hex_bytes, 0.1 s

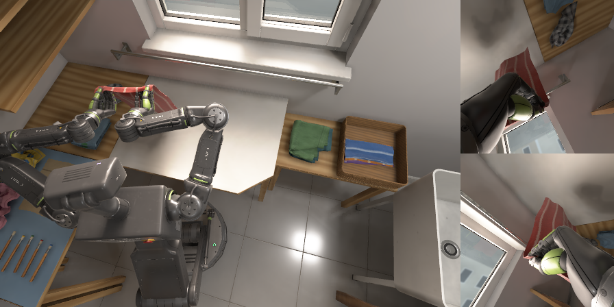R -374 705 578, -1 -20 98, -2 98 20, 0, tips 17 41 125, 25 50 126, 4 46 125, -13 47 122, -28 49 109. L -567 707 581, -1 -21 98, 1 -98 -21, 0, tips 12 -39 125, 20 -46 124, 4 -47 125, -13 -47 122, -27 -49 109. Base. Camera 1887, -6 92 39, 100 7 0

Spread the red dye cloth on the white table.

800800800800800800FFF800800800800800800800800800800800800800800800800800800800800800FE9800800800800800800800800800800800800800800800800800800
